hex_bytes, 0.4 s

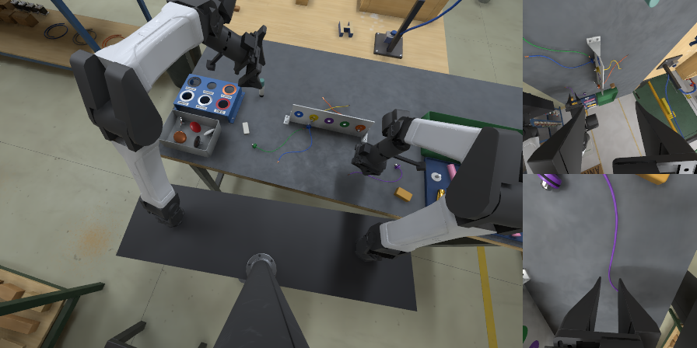R 382 646 265, -16 99 6, -36 0 -93, 26. L -4 442 498, 80 60 7, 12 -27 95, 75. Camera 680, 0 93 36, 100 0 0

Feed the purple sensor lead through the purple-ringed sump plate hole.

8147F88A28167EF7DAA94800800800800800800000
